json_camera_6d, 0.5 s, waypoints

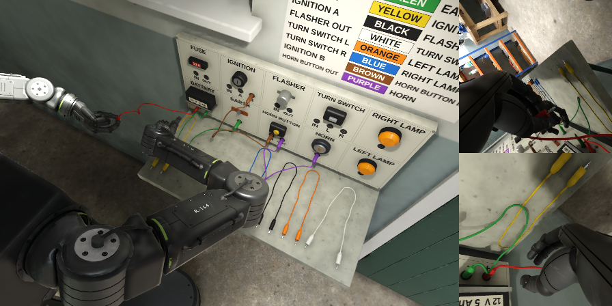R -170 -100 961, 37 -66 65, -55 41 73, 22, tips 13 22 104, 20 57 105, 6 57 105, -8 34 55, -18 33 50. L -345 -99 906, 82 -15 56, -33 -91 24, 7, tips 13 -28 105, 20 -47 105, 5 -48 105, -8 -36 47, -19 -36 42. Base. Camera 868, -1 -54 -84
{"right": {"position": [-0.170, -0.100, 0.961], "rotation": [0.751, 0.628, 0.205, -0.545, 0.414, 0.729], "gripper": 0.022, "thumb": [0.013, 0.022, 0.104], "index": [0.020, 0.057, 0.105], "middle": [0.006, 0.057, 0.105], "ring": [-0.008, 0.034, 0.055], "little": [-0.018, 0.033, 0.050]}, "left": {"position": [-0.345, -0.099, 0.906], "rotation": [-0.476, 0.376, 0.795, -0.326, -0.915, 0.237], "gripper": 0.007, "thumb": [0.013, -0.028, 0.105], "index": [0.020, -0.047, 0.105], "middle": [0.005, -0.048, 0.105], "ring": [-0.008, -0.036, 0.047], "little": [-0.019, -0.036, 0.042]}, "base": [0.000, 0.000, 0.000]}

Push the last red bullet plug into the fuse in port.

{"right": {"position": [-0.217, -0.099, 0.909], "rotation": [0.266, 0.948, 0.173, -0.926, 0.201, 0.318], "gripper": 0.022, "thumb": [0.013, 0.022, 0.104], "index": [0.020, 0.057, 0.105], "middle": [0.005, 0.057, 0.105], "ring": [-0.008, 0.034, 0.055], "little": [-0.017, 0.033, 0.049]}, "left": {"position": [-0.345, -0.099, 0.906], "rotation": [-0.477, 0.375, 0.795, -0.326, -0.915, 0.237], "gripper": 0.000, "thumb": [0.014, -0.041, 0.101], "index": [0.018, -0.040, 0.103], "middle": [0.005, -0.043, 0.102], "ring": [-0.008, -0.036, 0.047], "little": [-0.018, -0.036, 0.042]}, "base": [0.000, 0.000, 0.000]}
